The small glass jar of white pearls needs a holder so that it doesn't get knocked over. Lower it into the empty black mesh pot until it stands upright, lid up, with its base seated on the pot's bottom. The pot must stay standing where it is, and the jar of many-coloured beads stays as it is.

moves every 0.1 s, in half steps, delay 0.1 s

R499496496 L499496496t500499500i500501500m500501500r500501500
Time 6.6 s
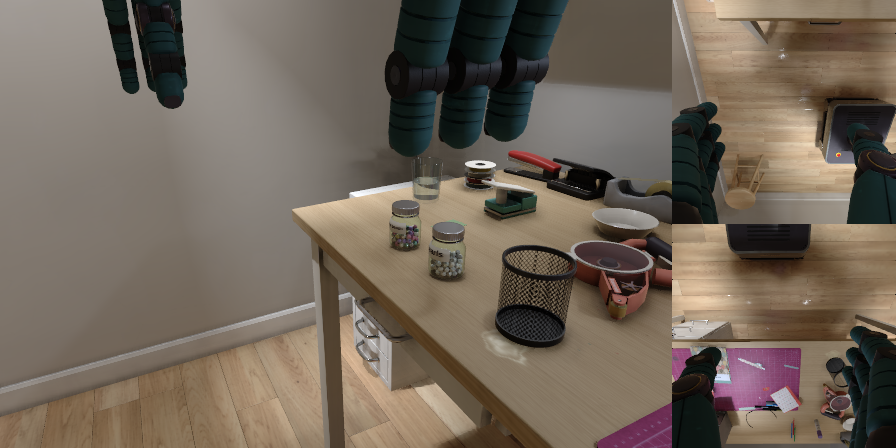C522 R530510296499600500458500591202t500381732i537616735m500616735r463616735e486366210 L439510414500600500542500409202t500620732i537383734m500383734r463383734e395365329

R498496497 L508498497t500494500i500506500m500506500r500506500
L519502495t500488500i500512500m500512500r500512500
L539508495t500489500i500512500m500512500r500512500
R500498497 L562516492t500491500i500511500m500511500r500511500
L585522492503500500500t500493500i500511500m500511500r500511500
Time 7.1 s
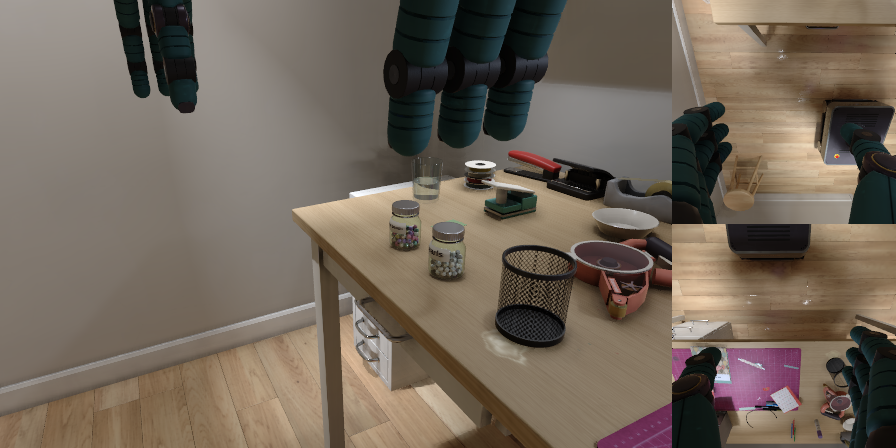C522 R530510296499600500458500591202t500381732i537616735m500616735r463616735e486366210 L445512414500600500542500409182t500607732i537397735m500397735r463397735e397366330

L597526490t500494500i500511500m500511500r500511500
L601526489t500494500i500511500m500511500r500511500
L603526488503502500500t500493500i500511500m500511500r500511500
R498496497 L604528490t500492499i500511500m500511500r500511500
L604528490t500491499i500511500m500511500r500511500
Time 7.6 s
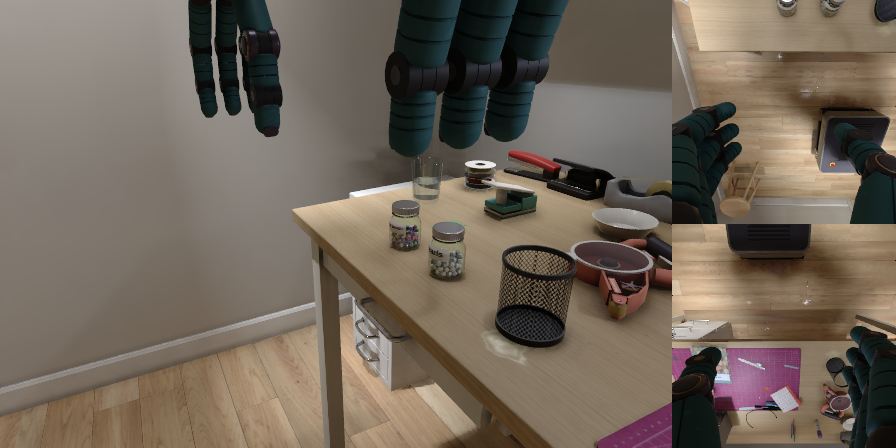C522 R530510296499600500458500591202t500381732i537616735m500616735r463616735e486366210 L471519412499600500542501409155t500597733i537414735m500414735r463414735e413374334

L601528489t500490499i500512500m500512500r500512500
L601528489t500490500i500512500m500512500r500512500
L601528489t500490500i500512500m500512500r500512500
L602528491t500489500i500512500m500512500r500512500
L602528491506500498500t500489500i500512500m500512500r500512500
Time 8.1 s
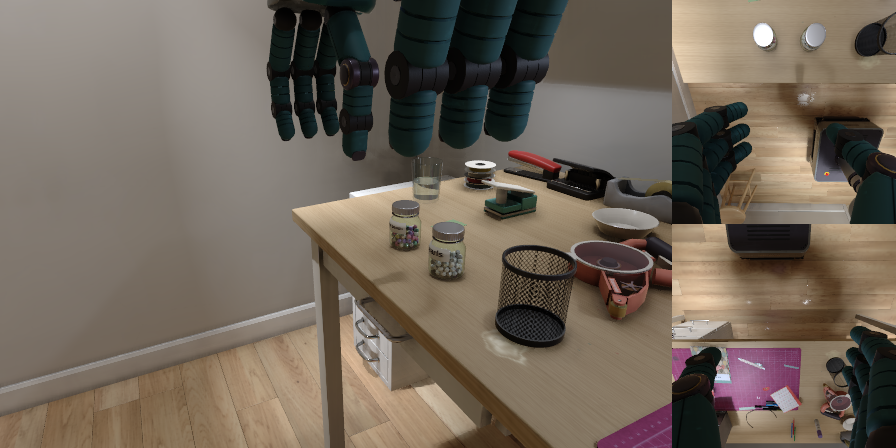C522 R530510296499600500458500591202t500381732i537616735m500616735r463616735e486366210 L498528410498600500542501409122t500583732i537433735m500433735r463433735e431387337

L604528490t500489500i500512500m500512500r500512500
L603528488t500489500i500511500m500511500r500511500e566572504
L601528489t500489500i500505500m500505500r500505500
L598532492t500488500i500504500m500504500r500504500
L593536493t500488500
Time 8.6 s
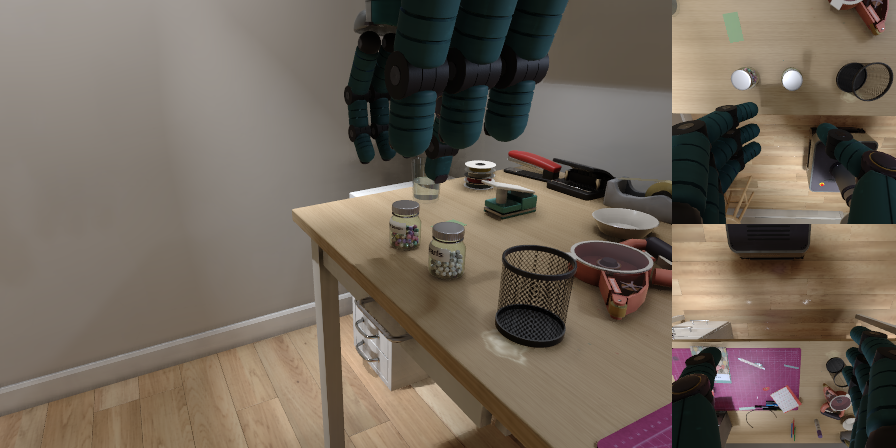C522 R530510296499600500458500591202t500381732i537616735m500616735r463616735e486366210 L526536408498600501542502409091t500567732i537447735m500447735r463447735e450404337

L578538492t500488500
L558540493t500498500i500503500m500503500r500503500
L532536495t500492499i500506499m500506499r500506499
L510528497505500496500t500496500i500500499m500500499r500500499
L500514500t500493499i500501499m500501499r500501499
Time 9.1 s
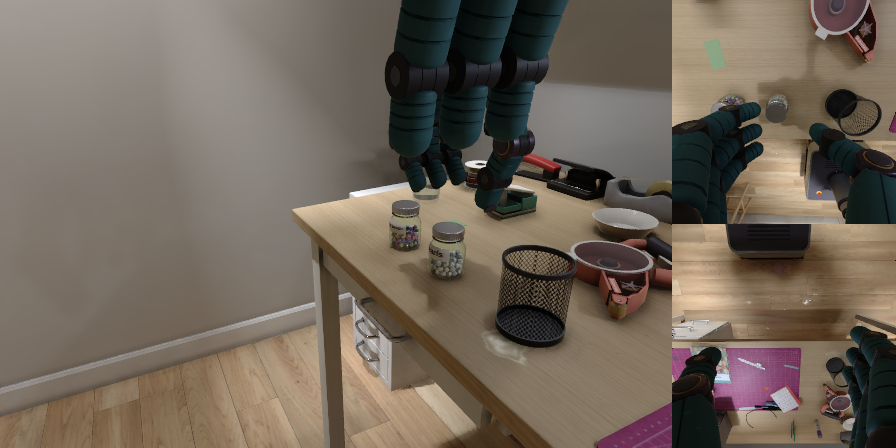C522 R530510296499600500458500591202t500381732i537616735m500616735r463616735e486366210 L542548407498600502542503409074t500555732i537453734m500453734r463453734e463425336

Lt500499500i500497500m500497500r500497500
hold
Li500498501m500498501r500498501
L498496497500500500500
hold
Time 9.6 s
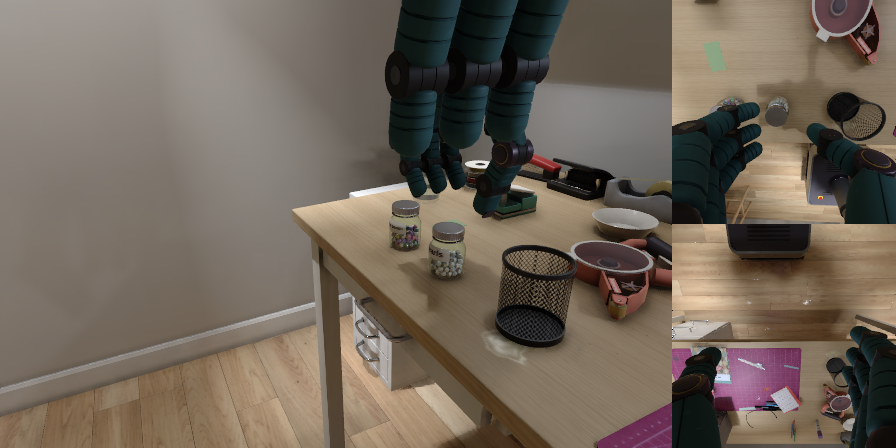C522 R530510296499600499458500591202t500381732i537616735m500616735r463616735e486366210 L542549407499600503542503409074t500552732i537450734m500450734r463450734e463424335

L497498500t500497500i500503500m500503500r500503500
L494502502t500496500i500505500m500505500r500505500
L491512505t500496500i500505500m500505500r500505500
L487528510t500499500i500501500m500501500r500501500
L486540511t500494499i500503499m500503499r500503499
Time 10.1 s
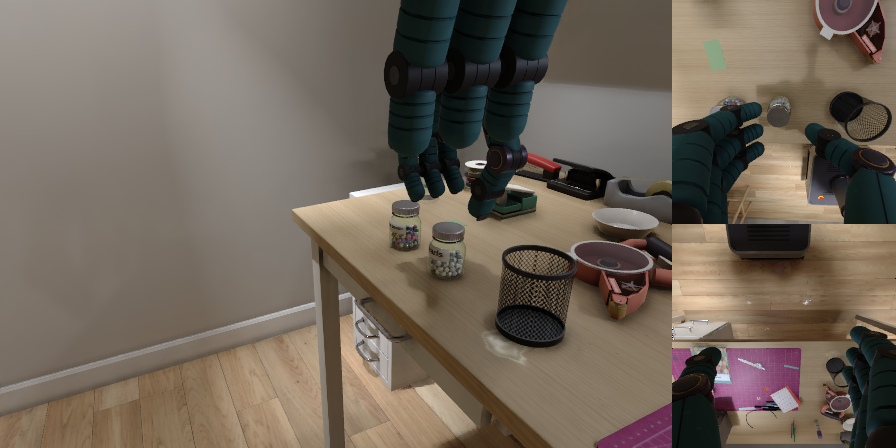C522 R530510296499600500458500591202t500381732i537616735m500616735r463616735e486366210 L541551408498600503542503409067t500549732i537454735m500454735r463454735e463426336

L486546508t500498500i500502500m500502500r500502500
L489542506t500496499i500503499m500503499r500503499
L494534502t500491498i500506499m500506499r500506499
L497526500502502499500t500498500i500501500m500501500r500501500
L499516498t500503501i500499501m500499501r500499501
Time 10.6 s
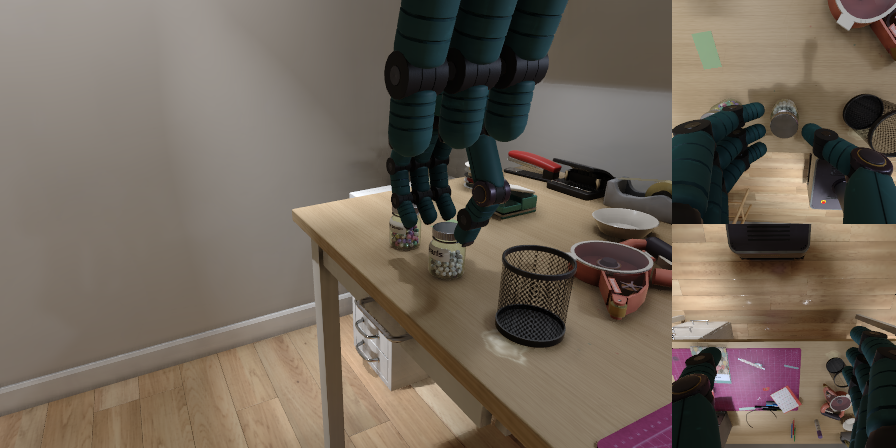C522 R530510296499600500458500591202t500381732i537616735m500616735r463616735e486366210 L539563411498600502542503409055t500542730i537459734m500459734r463459734e463434339

L498508497
hold
L498496497r500499500
hold
hold
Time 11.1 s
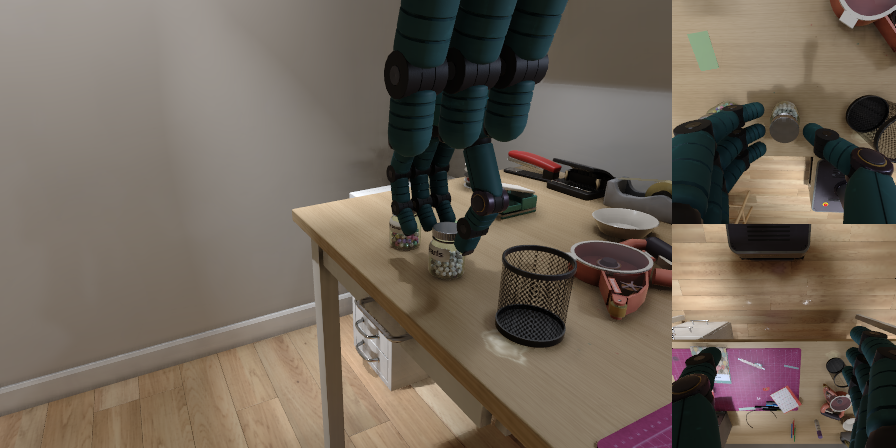C522 R530510296499600499458500591202t500381732i537616735m500616735r463616735e486366210 L539566411499600503541503409061t500546731i537457735m500457735r463456735e463435339

hold
hold
L498494494
L498490494
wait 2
L496496495
hold
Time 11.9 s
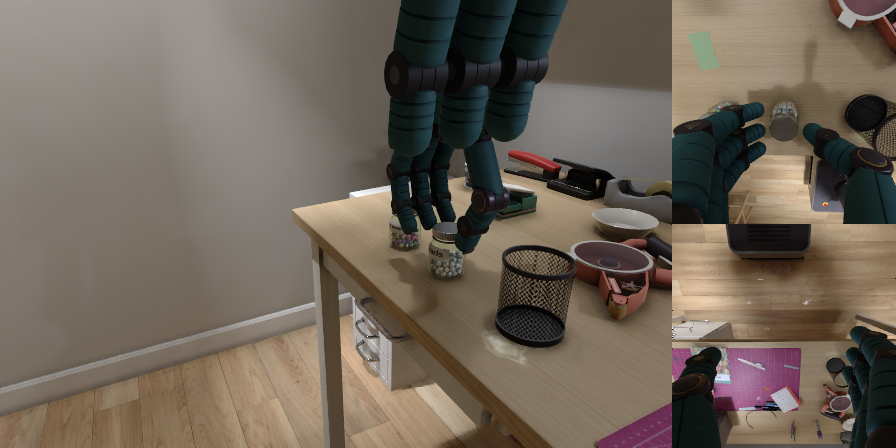C522 R530510296499600499458500591202t500381732i537616735m500616735r463616735e486366210 L539565410499600503541503409061t500546731i537457735m500457735r463456735e463434339

Lt500498500i500504500m500504500r500504500
Lt500492500i500509500m500509500r500509500
Lt500489500i500512500m500512500r500512500
Lt500489501i500510500m500510500r500511500
Lt500496501m500501500r500505500
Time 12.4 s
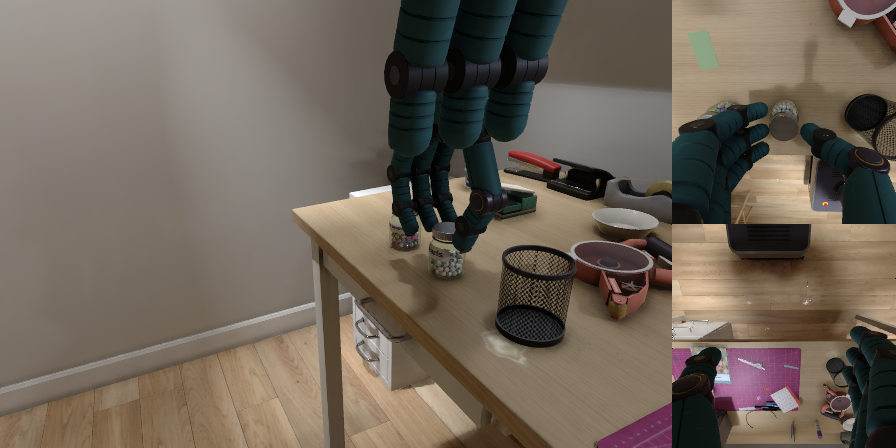C522 R530510296499600499458500591202t500381732i537616735m500616735r463616735e486366210 L539565410499600503541503409047t500540731i537465735m500465735r463464735e463434339

Lt500500499i500500499m500502499r500500499
Lt500498498i500500499m500504498r500500499
Lt500495498i500501499m500506498r500501499
Lt500494498
Li500502500m500506499r500502500
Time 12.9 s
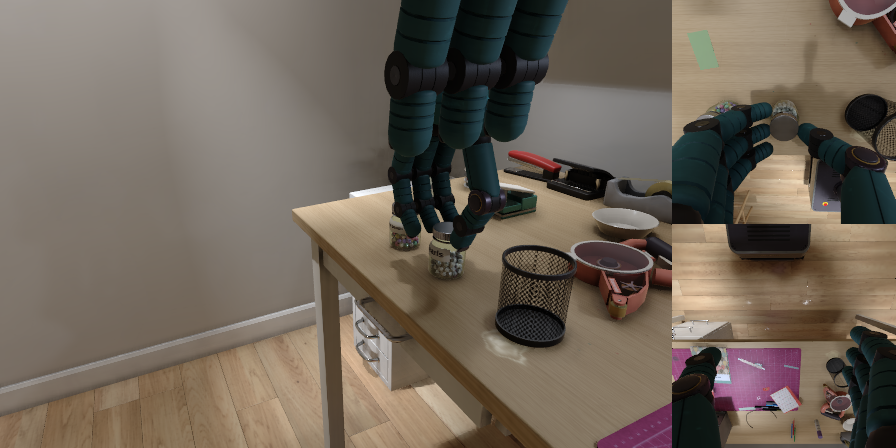C522 R530510296499600499458500591202t500381732i537616735m500616735r463616735e486366210 L539565410499600503541503409042t500536731i537470734m500467734r463469734e463434339

Lt500494499i500502500r500502500
L499486498
L499476498m500508498
L499460498i500502500r500502500
L499446496t500494499m500509498
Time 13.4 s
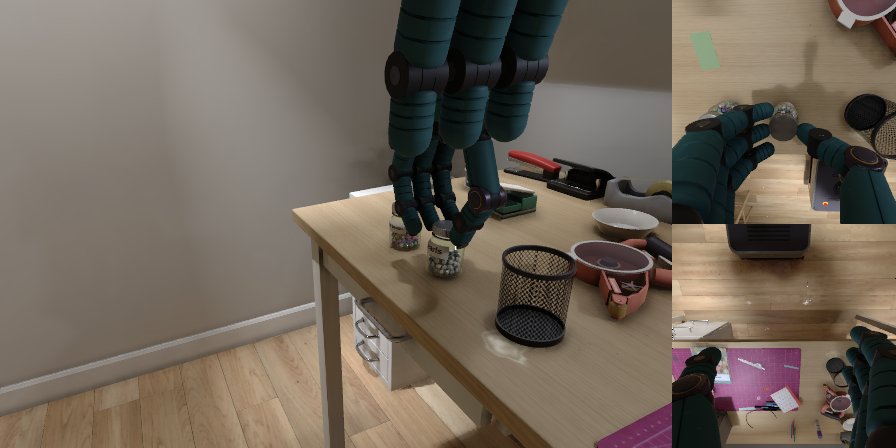C522 R530510296499600499458500591202t500381732i537616735m500616735r463616735e486366210 L539563411499600503541503409041t500535731i537472734m500466735r463471734e463433338

L499428496
L501416492
L505408483
L514408469t500493498i500501500m500510498r500501500
L525424445
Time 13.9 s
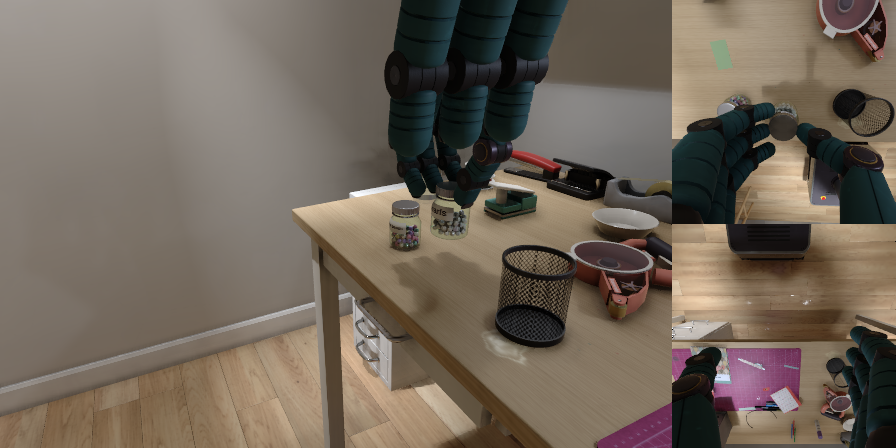C522 R530510296499600499458500591202t500381732i537616735m500616735r463616735e486366210 L539546409499600503541503409040t500534732i537474734m500466735r463473733e460421336

L533446426500498503500
L539472411
L542490408
L542502408e528502471
L539504414e527506473
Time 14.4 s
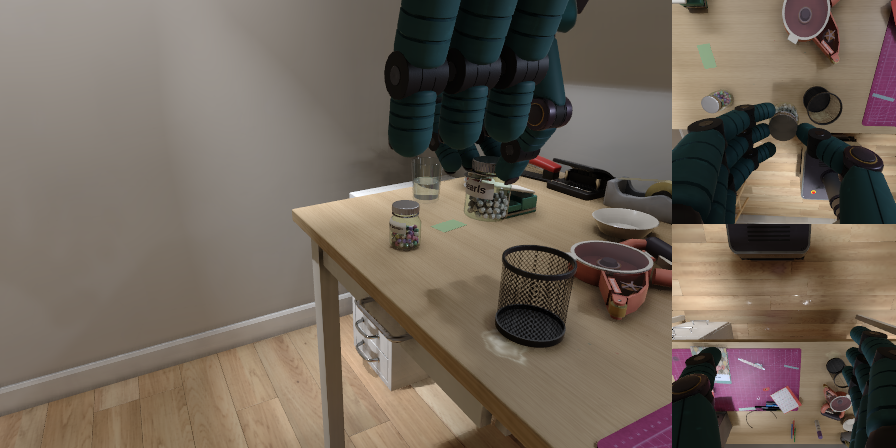C522 R530510296499600499458500591202t500381732i537616735m500616735r463616735e486366210 L548535391499600504542504410040t500534732i537475733m500466736r463474733e464409326

L530502425
L526500436
L518498455
L511498471
L503496488i500501500m500511497r500501500
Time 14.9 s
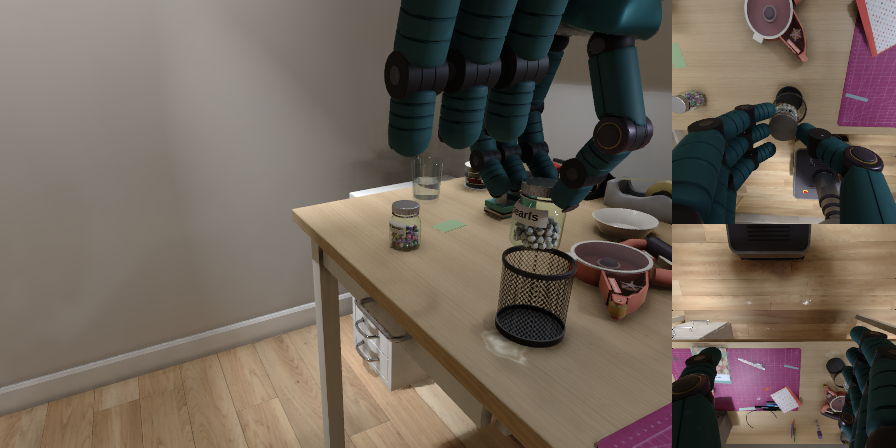C522 R530510296499600499458500591202t500381732i537616735m500616735r463616735e486366210 L557536373498600504542504409040t500534732i537475733m500466736r463474733e468406319

hold
L498494497
hold
hold
hold
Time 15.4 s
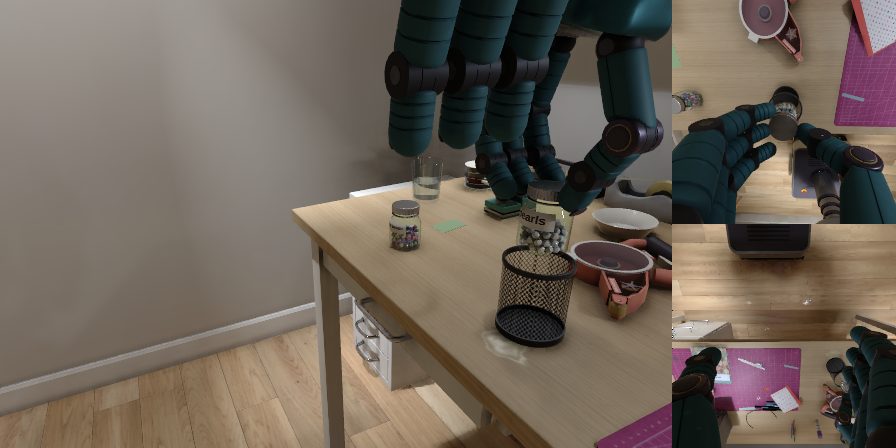C522 R530510296499600499458500591202t500381732i537616735m500616735r463616735e486366210 L557537372498600503542504409040t500534732i537475733m500466736r463475733e468406318

hold
hold
hold
L499500496
L499508496
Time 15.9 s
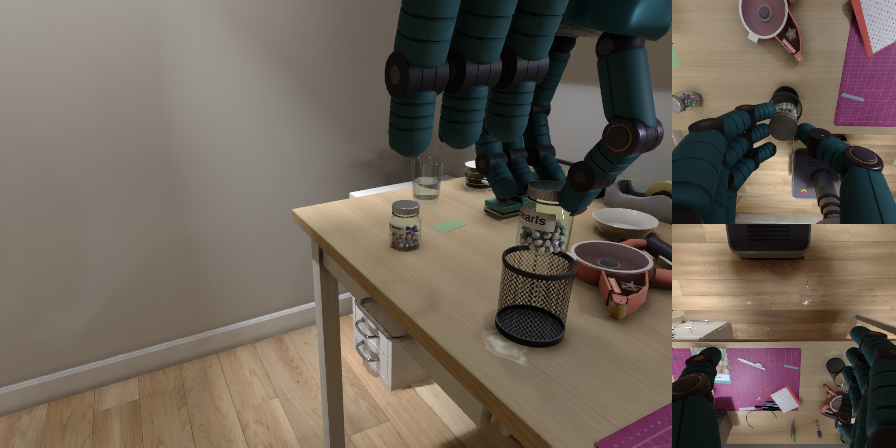C522 R530510296499600499458500591202t500381732i537616735m500616735r463616735e486366210 L557537372498600503542503409040t500534732i537475733m500466736r463475733e468406318

L499522496
L498530497
L498536497
L499536498
L498532497
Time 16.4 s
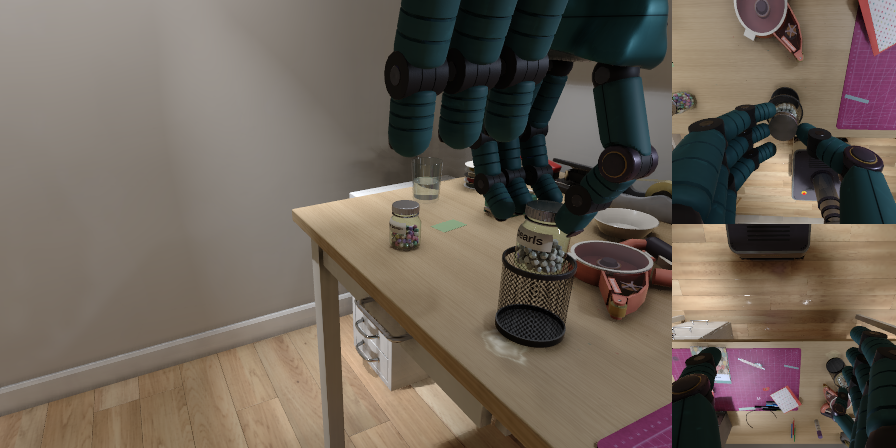C522 R530510296499600500458500591202t500381732i537616735m500616735r463616735e486366210 L557544371498600503542503409040t500534732i537475733m500466736r463475733e470410319

L498526497
L498522497
L499520498
L499514498
L500510497
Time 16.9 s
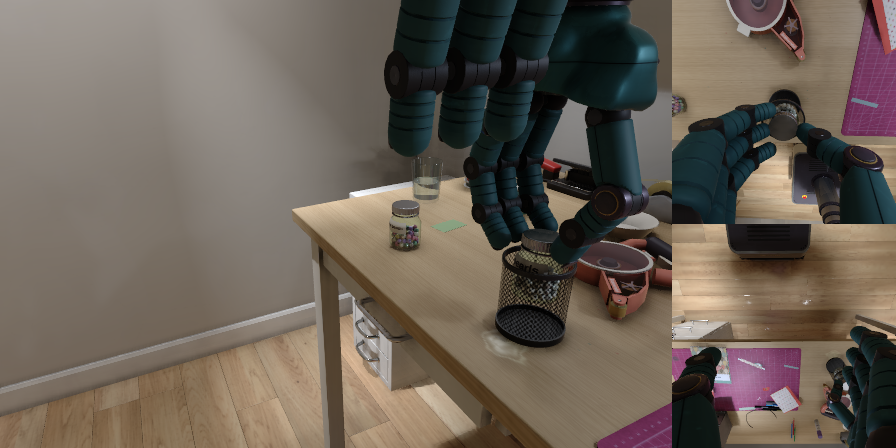C522 R530510296499600500458500591202t500381732i537616735m500616735r463616735e486366210 L557553371498600503542503409040t500534732i537475733m500466736r463475733e472415320

L499504496
L499502496
hold
hold
hold
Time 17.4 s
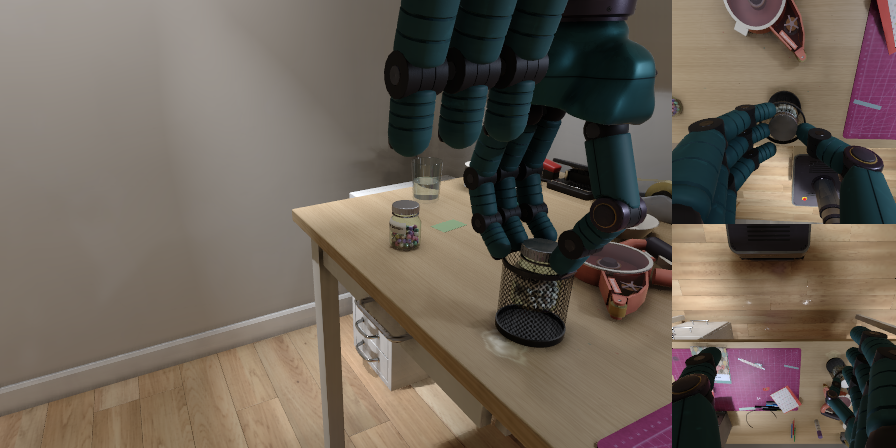C522 R530510296499600499458500591202t500381732i537616735m500616735r463616735e486366210 L558555371498600503542503409040t500534732i537475733m500466736r463475733e472416320

L498494497t500495499m500509498
L498492497t500498500m500503499
Lt500501500i500499500m500499500r500499500
Lt500501500i500498500m500499500r500498500
L499494498t500502500i500497500m500498500r500497500
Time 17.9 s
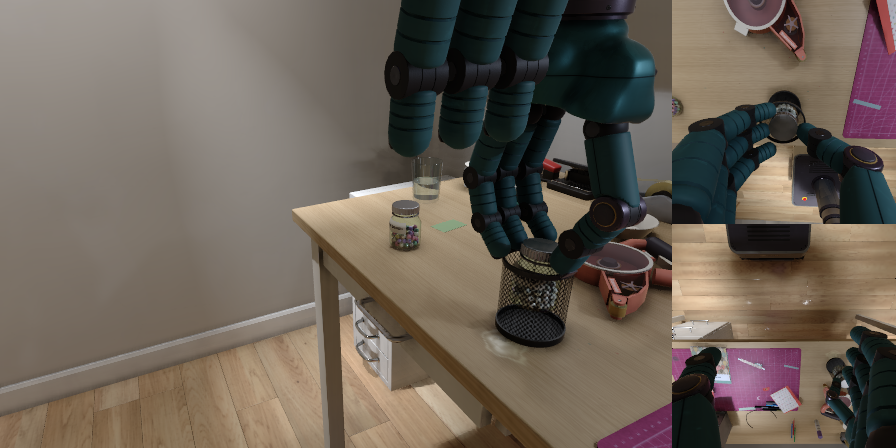C522 R530510296499600499458500591202t500381732i537616735m500616735r463616735e486366210 L557555371499600503542503409042t500535732i537475733m500465736r463475733e472415320

Lt500502500i500497500m500498500r500497500
L499490498t500507500i500489501m500495500r500490501
L498484497i500488501m500496499r500489501
L499470496t500504500r500491501
L498454497
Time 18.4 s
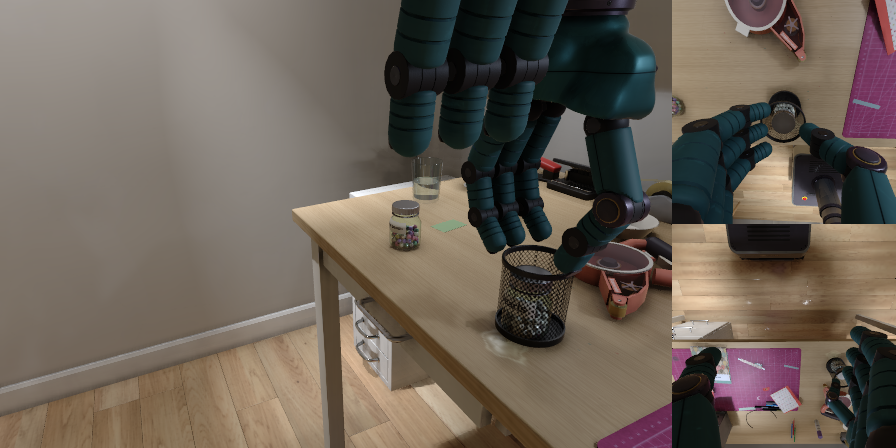C522 R530510296499600499458500591202t500381732i537616735m500616735r463616735e486366210 L557553371499600503542503409052t500541732i537465734m500460736r463465734e472415320

L499434498i500498500m500500499r500498500
L499424498
L500418497
L500422497
L499432498
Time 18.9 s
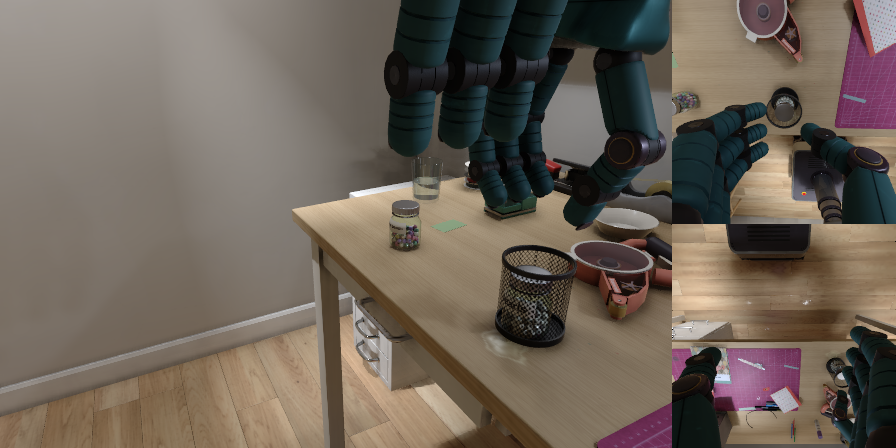C522 R530510296499600499458500591202t500381732i537616735m500616735r463616735e486366210 L557535371499600503542503409054t500542732i537460735m500460734r463461734e468404317

L497446500
L499462498498500501500
L499476498
L499488498
hold
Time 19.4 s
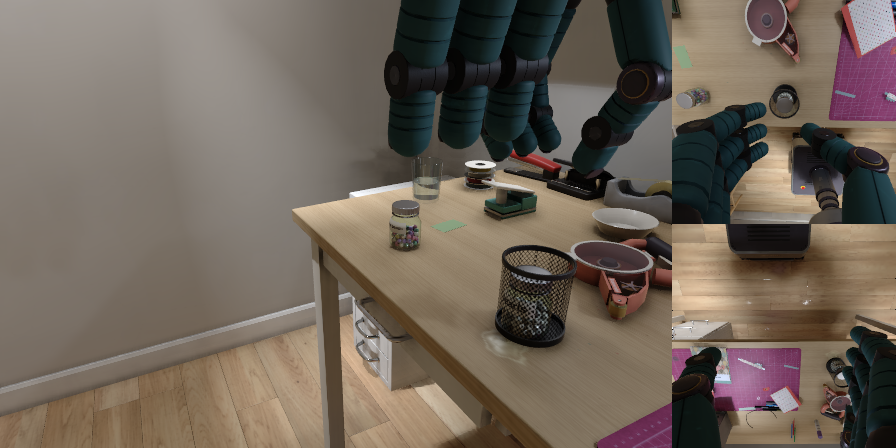C522 R530510296499600499458500591202t500381732i537616735m500616735r463616735e486366210 L557525371499600503542503409054t500542732i537460735m500460734r463461734e466401317

L499496496
hold
hold
hold
hold
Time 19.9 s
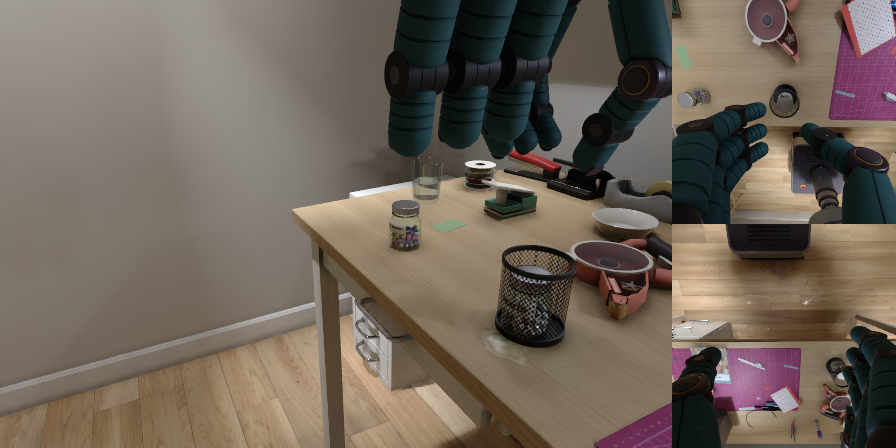C522 R530510296499600499458500591202t500381732i537616735m500616735r463616735e486366210 L558525371499600503542503409054t500542732i537460735m500460734r463461734e466401317

hold
hold
hold
hold
hold
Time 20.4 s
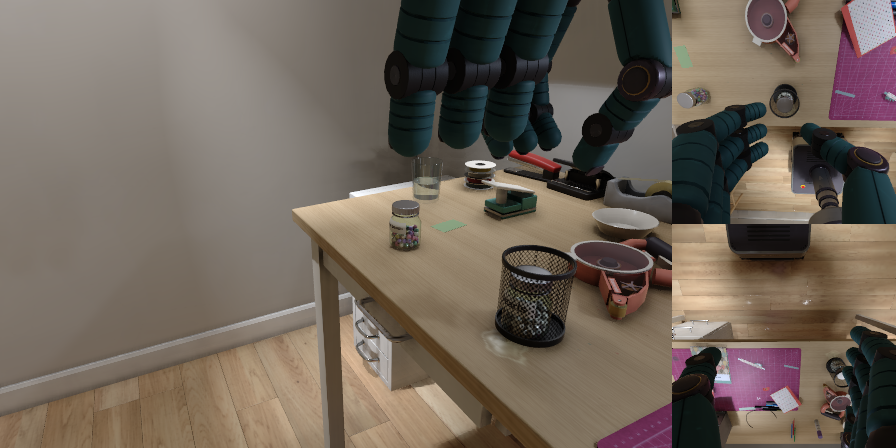C522 R530510296499600499458500591202t500381732i537616735m500616735r463616735e486366210 L557525371499600503542503409054t500542732i537460735m500460734r463461734e466401317

done
